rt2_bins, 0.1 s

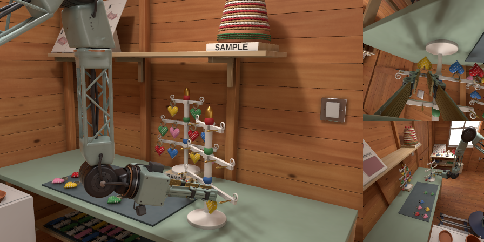R 901 -247 125, 85 -45 -29, 47 88 0, 26. Base. Camera 81 -736 510, 80 57 -17, 58 -81 1

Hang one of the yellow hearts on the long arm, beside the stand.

0 128 128 127 128 128 128 202 128 128 128
